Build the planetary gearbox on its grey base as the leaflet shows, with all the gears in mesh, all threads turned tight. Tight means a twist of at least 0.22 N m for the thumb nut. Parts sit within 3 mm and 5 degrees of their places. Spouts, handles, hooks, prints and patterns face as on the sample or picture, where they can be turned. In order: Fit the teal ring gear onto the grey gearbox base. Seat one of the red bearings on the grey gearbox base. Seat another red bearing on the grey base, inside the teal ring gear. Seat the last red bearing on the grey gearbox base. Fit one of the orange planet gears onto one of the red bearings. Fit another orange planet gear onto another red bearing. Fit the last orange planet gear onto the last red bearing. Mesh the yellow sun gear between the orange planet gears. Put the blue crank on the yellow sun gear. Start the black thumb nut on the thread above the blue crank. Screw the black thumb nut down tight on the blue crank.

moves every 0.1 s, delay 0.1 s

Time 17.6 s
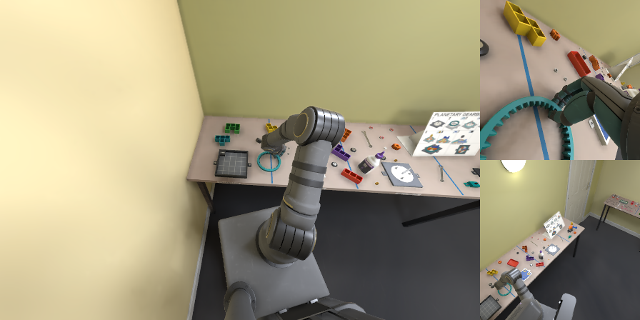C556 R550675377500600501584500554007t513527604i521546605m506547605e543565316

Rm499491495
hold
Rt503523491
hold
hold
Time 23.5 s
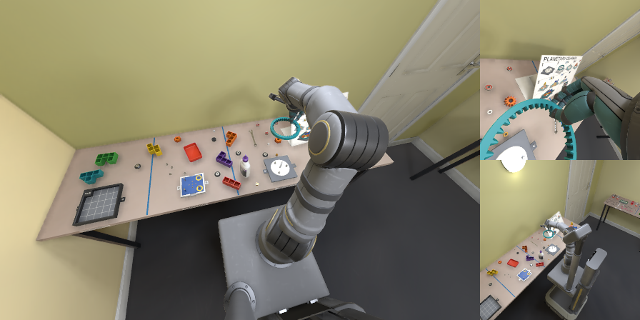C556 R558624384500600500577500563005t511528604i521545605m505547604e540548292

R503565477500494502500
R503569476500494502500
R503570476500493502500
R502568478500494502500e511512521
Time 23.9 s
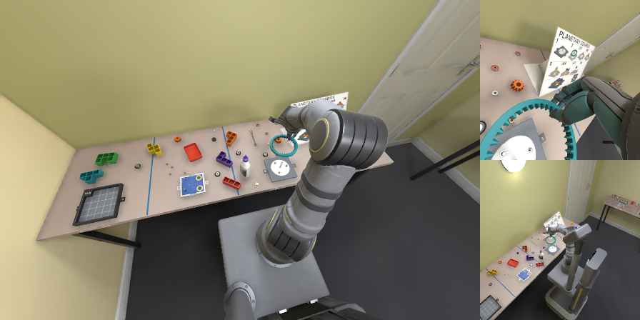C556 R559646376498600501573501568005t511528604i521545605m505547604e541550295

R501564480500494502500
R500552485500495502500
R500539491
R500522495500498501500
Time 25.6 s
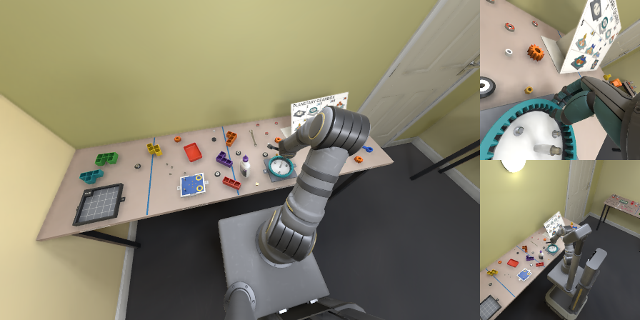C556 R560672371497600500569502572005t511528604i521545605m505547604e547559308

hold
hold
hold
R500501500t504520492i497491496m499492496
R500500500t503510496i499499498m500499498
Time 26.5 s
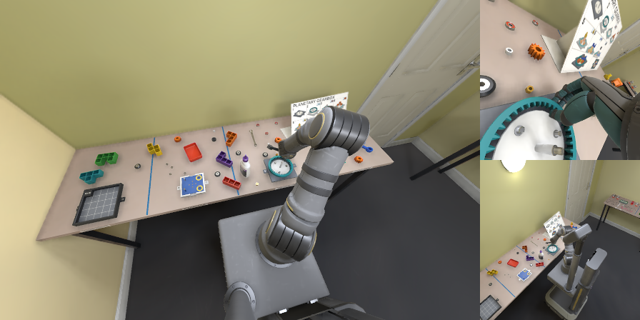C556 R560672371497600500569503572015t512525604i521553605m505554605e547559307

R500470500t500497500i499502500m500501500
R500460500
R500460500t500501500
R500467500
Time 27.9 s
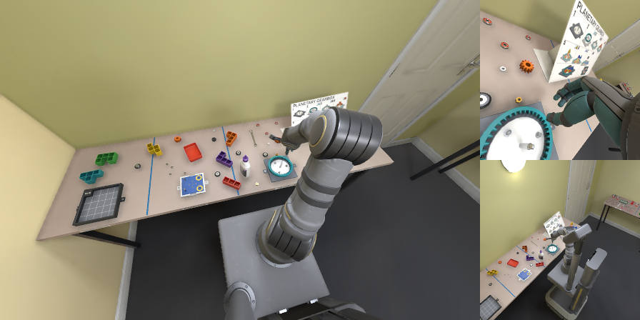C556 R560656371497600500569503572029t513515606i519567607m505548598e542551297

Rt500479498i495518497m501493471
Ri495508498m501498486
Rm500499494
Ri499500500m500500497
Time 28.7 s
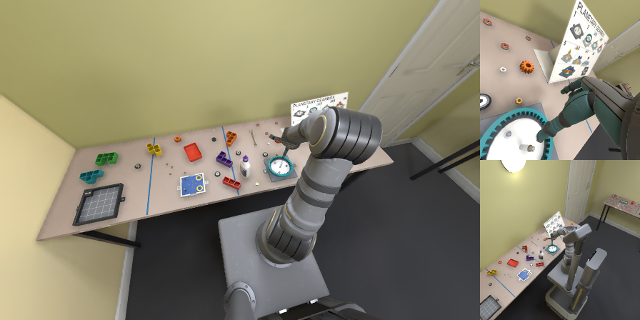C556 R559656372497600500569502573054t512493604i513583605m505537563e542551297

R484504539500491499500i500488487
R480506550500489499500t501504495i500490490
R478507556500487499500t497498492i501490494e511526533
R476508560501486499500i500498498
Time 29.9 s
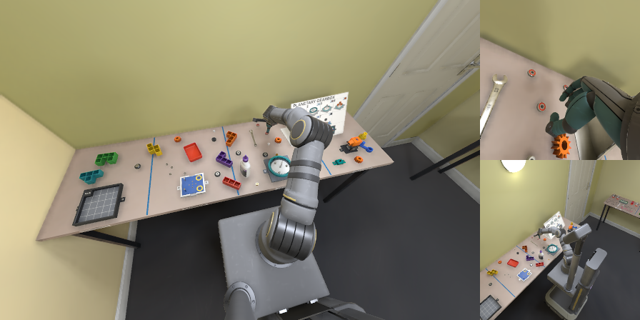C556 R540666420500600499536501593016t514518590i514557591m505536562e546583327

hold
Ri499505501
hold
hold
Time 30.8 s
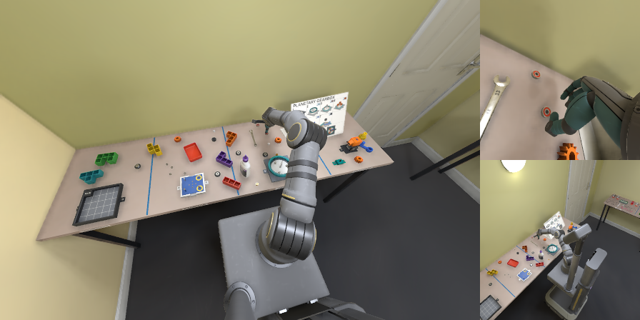C556 R540671421500600500534500594019t514518590i514561591m505536562e546587329

R501521499
R500517500
R501513500
R500508500
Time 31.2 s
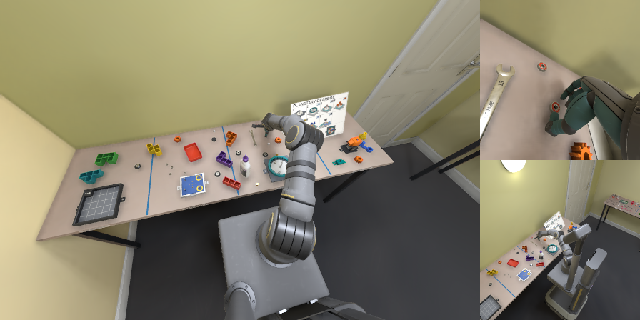C556 R540678421500600500534500594019t514518590i514561591m505536562e546590330

hold
hold
hold
Rt500505500i500496501
hold
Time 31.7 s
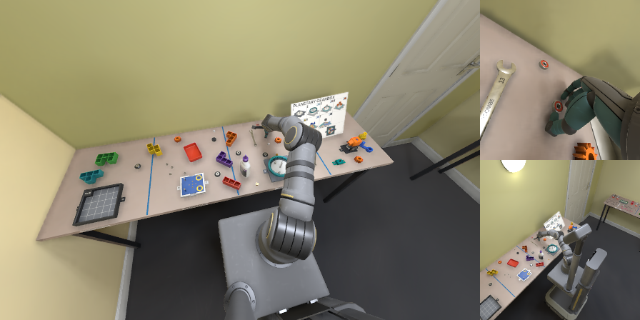C556 R540679422500600500534500594018t514518590i514561591m505536562e545591330

hold
R500503499i500496501
Ri500496501
Rt500502501i500496501
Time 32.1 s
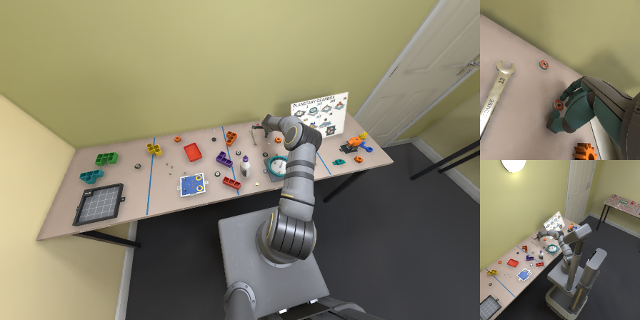C556 R540679422500600501534499594012t514522590i514557591m505536562e545591330

Ri500496501
Rt500501500i500500501
Rt500501499i500499499m500500499
Rt501503498i501497498m500500497
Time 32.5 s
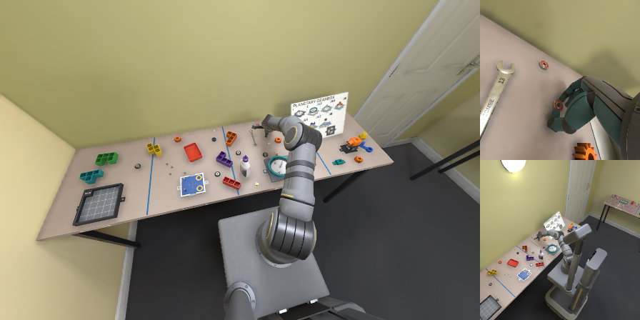C556 R540679422500600500534499594009t514523591i515554591m505536562e545591330

Rt501504498i501496498
Ri501495499m500500497
Rm500500497
hold
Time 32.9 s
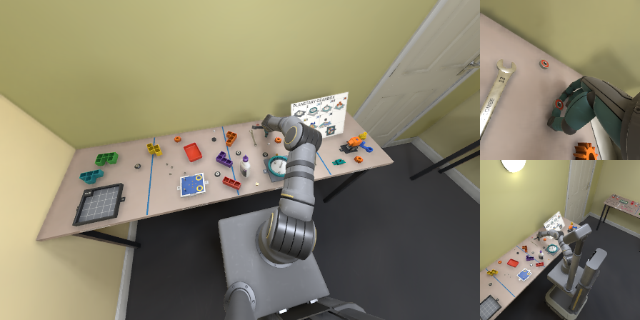C556 R540679421500600500534500594008t515524589i515554590m505537559e545591330

hold
R500499499t500504499m500500497
R500495499
R500488498500499500500
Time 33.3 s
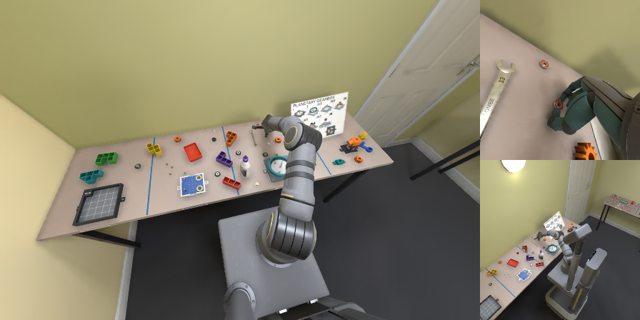C556 R540679421500600500534500594008t515524590i515554591m505537556e545591330

R501479497500498500500m500501498
R503467492500496500500
R506458484500494500500
R509452472500492500500
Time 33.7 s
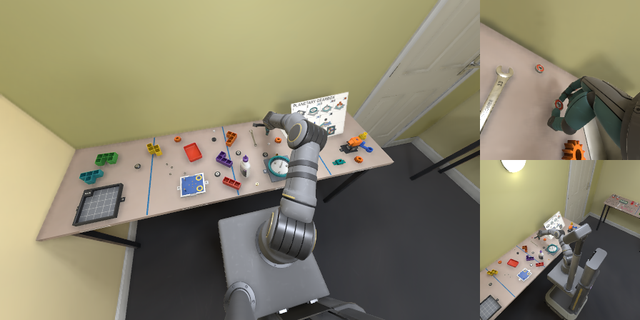C556 R541672420500600500532500595008t515524590i515553591m505538553e547586328

R513452461500490500500e522450461
R517458450500490500500
R519466443499489500500
R520475438499489500500
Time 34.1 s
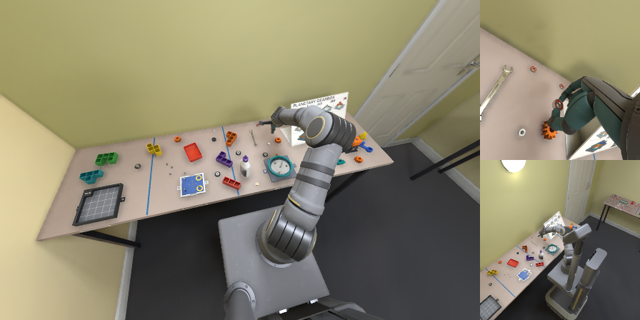C556 R545657407500600501521499598008t515524590i515553591m505538553e552571317

R521484435499489500500
R522493433499490500500
R523501432499490500500
R522510434499490500500
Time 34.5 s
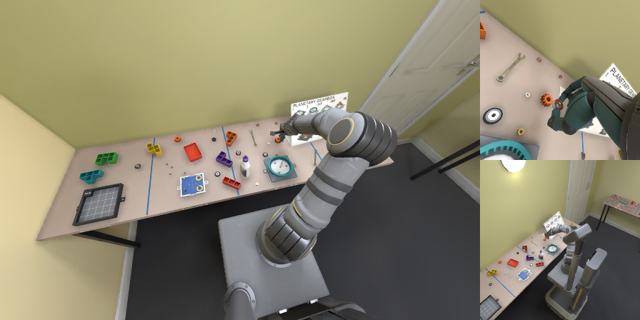C556 R552652387501600501510499600008t515524590i515553591m505538553e555558301

R521519437499489500500
R518530445499489501500
R514537455499490501500
R509536470499493500500
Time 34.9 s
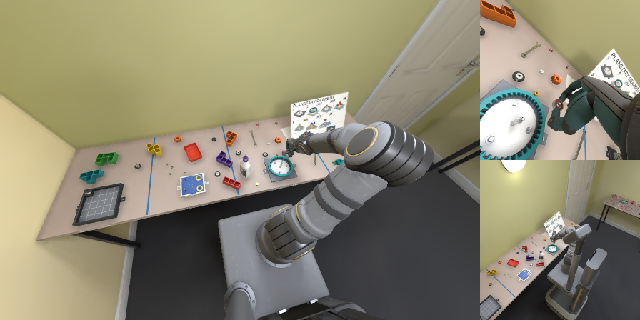C556 R559658367500600501498499600008t515524590i515553591m505538553e557553289

R505530483499495500500
R503519493
hold
hold
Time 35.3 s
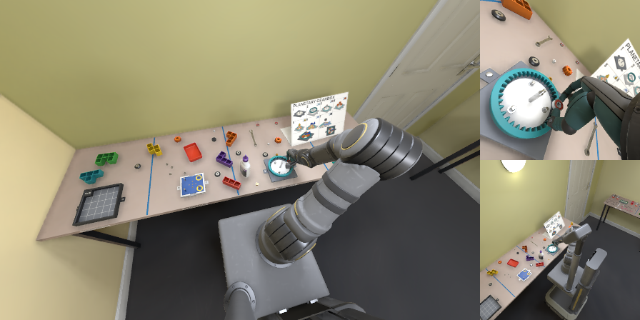C556 R560668361500600500492500600008t515524590i515553591m505538553e558555293

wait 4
R499499501
R498499501
hold
hold
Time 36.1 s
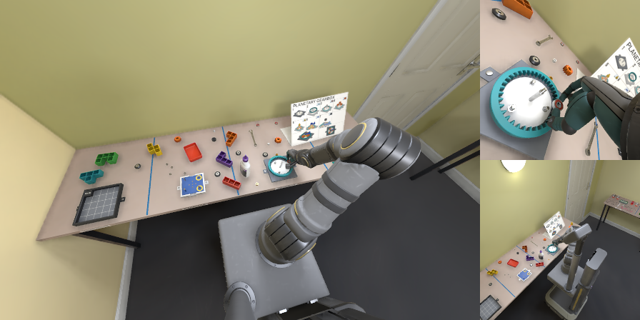C556 R560668361500600500492500600008t515524590i515553591m505538553e557555293

hold
R499504500501500500500
R499508499502500499500
R499512499503500499500
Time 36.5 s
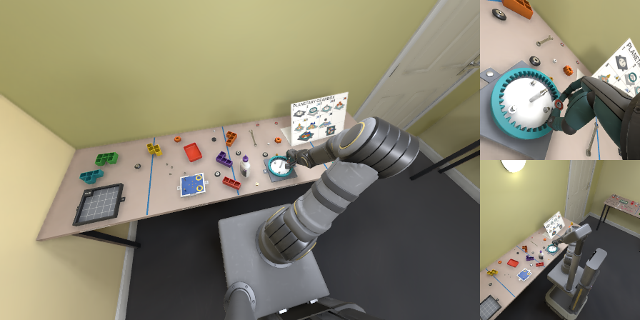C556 R560669361500600501492500600008t515524590i515553591m505538553e557555295

R499512499
R500511499
R500508500
R500507500
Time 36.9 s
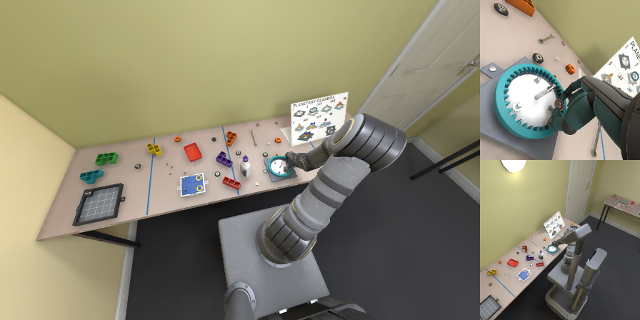C556 R560672361501600503492498600008t515524590i515553591m505538553e556557298

R500506500
R500505500
hold
hold
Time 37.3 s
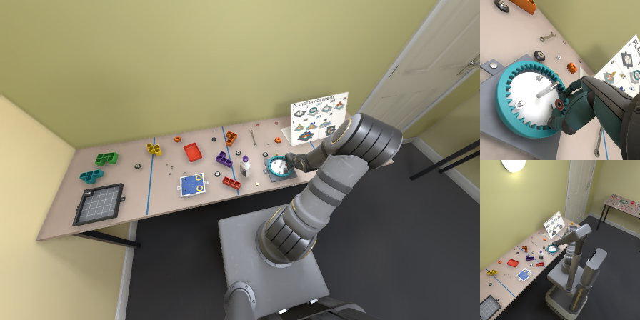C556 R560674361501600503492497600008t515525590i515553591m505538553e556557299

hold
R500501501t500502499
R500500501t500501500i500499500
R500497501t500499500i500501500
R500495501499500500500t500498500i500501500
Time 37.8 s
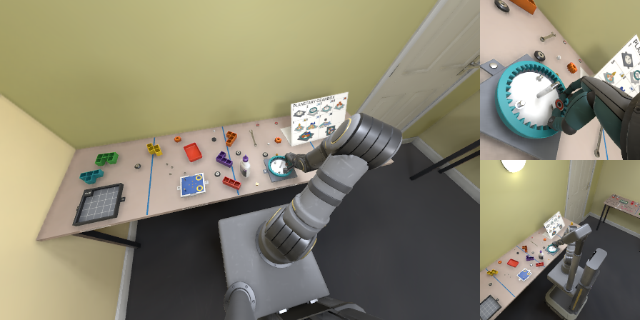C556 R560674361501600502492498600008t514525590i515554591m505538553e556557300

R500493500498500501500t500498500i500502500
R500492501t500498500
R500494500498500501500i500502500m500500501
R500496501499500500500m500499505
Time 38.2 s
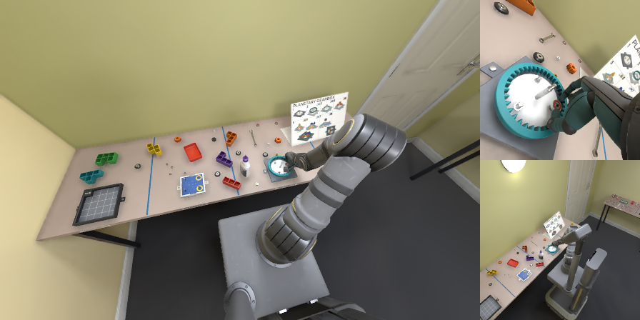C556 R559672361500600501492499600012t514522590i515556591m505538553e557556297

Rm500499506
Ri499501500m500499506
Rm500500504
R500500500m500500503
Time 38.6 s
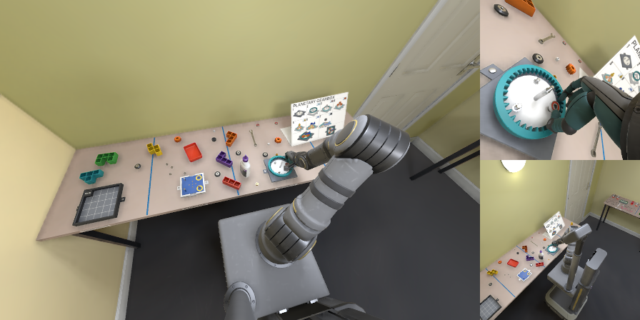C556 R559671361500600500492500600012t514522590i515557591m505536560e557556297

Rt500505500i500495500
hold
hold
Ri500497500
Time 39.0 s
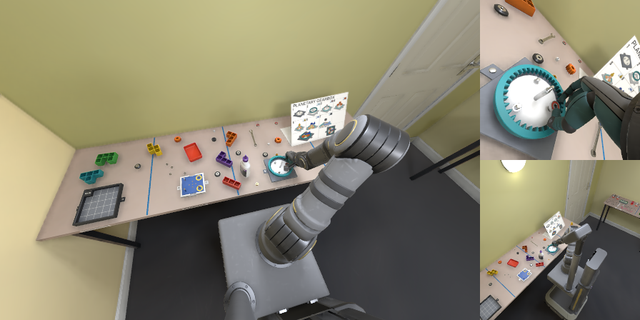C556 R559671361500600500492500600006t514526590i515553592m505536562e557556297

hold
Rt500501500i500498500
Ri500497499
Rt501507496i502490495m500500498
Rt500499500i500499500m500500501
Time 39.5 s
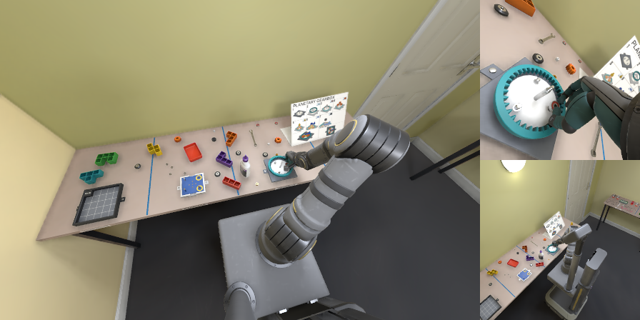C556 R559671361500600500492500600001t515529589i515548590m505536561e557556297

Rt500499501i499503501m500500501
hold
hold
hold
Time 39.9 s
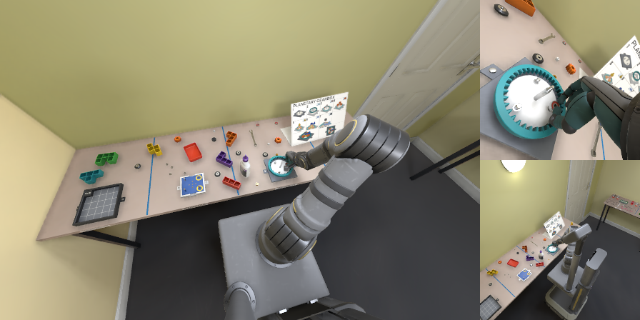C556 R559671361500600500492500600003t515528590i515551591m505536562e557556297

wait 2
R500503500
R500506500
R500508500
R499509501
R500510500i500500501
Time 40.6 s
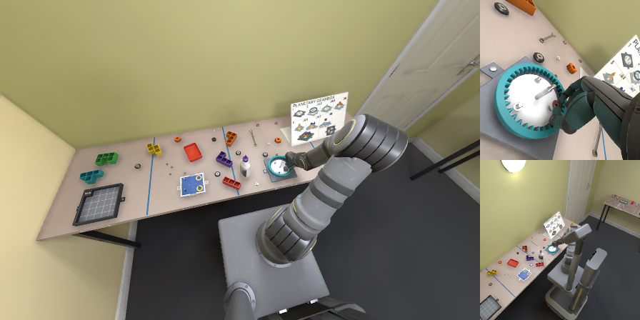C556 R559672361500600500492500600003t515528590i515551591m505536562e557557298

R500511500
R500512500t500500501
R500512500
Rt500499502
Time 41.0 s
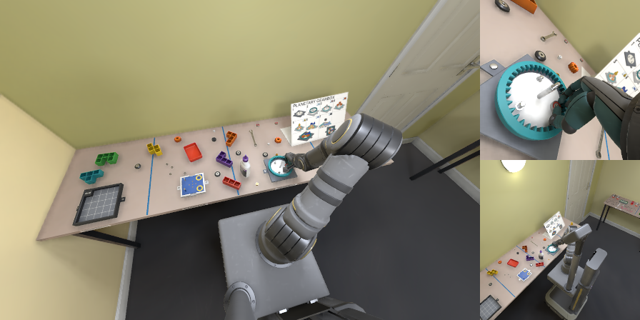C556 R559675361500600501492499600001t514529589i516549590m505536562e557558301

R500510499t500498502
Rm500500499
R500510499t500499502i499502502
hold
Rm500500499
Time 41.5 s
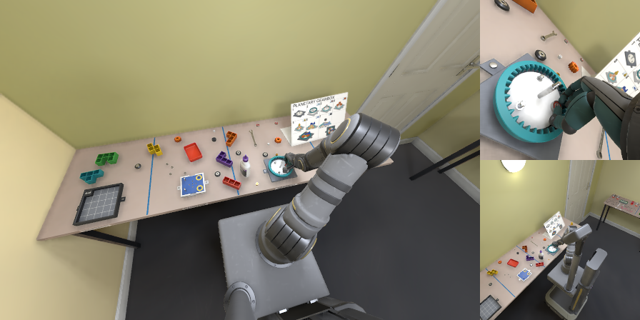C556 R559675362501600501492499600002t514529588i516549589m505536562e557558301

hold
hold
R500501499
R500492499499500501500t500498503i499503503m500500501
R500485500500501502500t500497503
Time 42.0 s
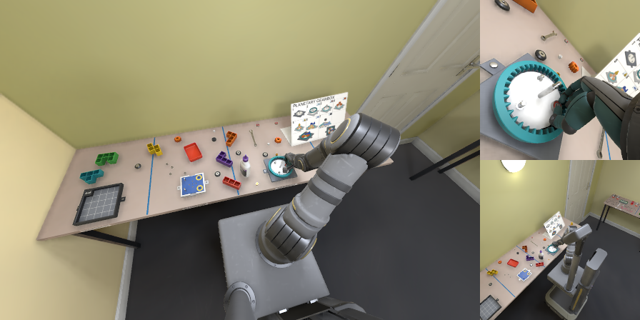C556 R559675361500600501492500600001t514529588i515550589m505536561e557558300

R500476501503504502500t500497501i499503501
R499463505507508504500t500498500i500502500m500500501
R497452509511511505500
R493444516514514506500
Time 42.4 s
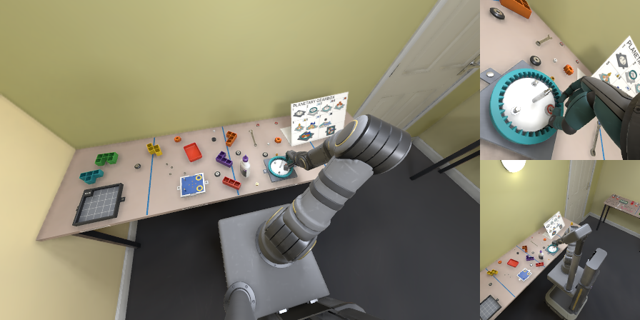C556 R559666362497600505497495600006t514526590i515553591m505536562e554553292

R490440523516516506500
R487441531517517506500
R485444537518517506500
R482448542518517505500
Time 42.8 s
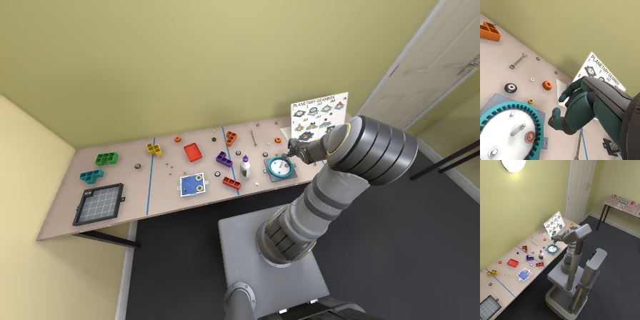C556 R557649368494598520513481597007t514526590i515554591m505536562e545548287

R480452546518517504500
R479456550519517503500
R478459553519517502500
R478465552518517502500
